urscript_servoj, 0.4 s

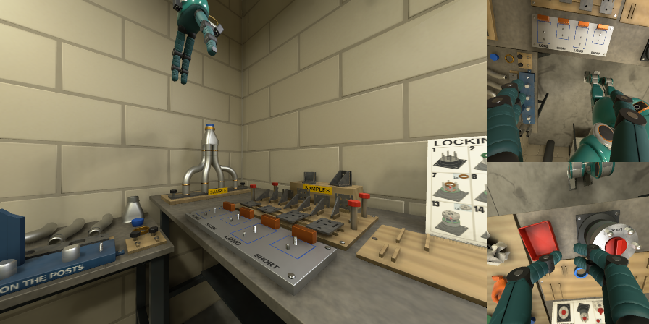R joints 107 80 -61 119 111 -100 -15, 404 -225 1051, 0 0 -100, 14 99 0, 17, tips 0 -18 146, 12 17 146, -12 17 146. L joints 27 135 19 85 -44 113 -72, 339 403 1263, 0 0 -100, 0 -100 0, 126, tips 0 75 145, 12 -74 147, -12 -74 147. Torso joints 434. Base. Head 46 0. Camera 166 65 1044, 70 72 0, 72 -70 0
servoj([1.8628, 1.4011, -1.0570, 2.0799, 1.9291, -1.7432, -0.2674]) # right
rq_move(220) # right
set_thumb([0.000, -0.018, 0.146]) # right
set_index([0.012, 0.017, 0.146]) # right
set_middle([-0.012, 0.017, 0.146]) # right
servoj([0.4748, 2.3559, 0.3282, 1.4842, -0.7691, 1.9782, -1.2573]) # left
rq_move(0) # left
set_thumb([0.000, 0.075, 0.145]) # left
set_index([0.012, -0.074, 0.147]) # left
set_middle([-0.012, -0.074, 0.147]) # left
set_torso([0.434])
set_base([0.000, 0.000, 0.0000])
set_head([0.7988, 0.0003])

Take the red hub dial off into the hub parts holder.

servoj([1.8624, 1.4008, -1.0571, 2.0791, 1.9285, -1.7427, -0.2681]) # right
rq_move(219) # right
servoj([0.4717, 2.3572, 0.3285, 1.4828, -0.7688, 1.9776, -1.2589]) # left
set_base([0.007, 0.048, 0.0601])
set_head([0.7991, -0.0009])
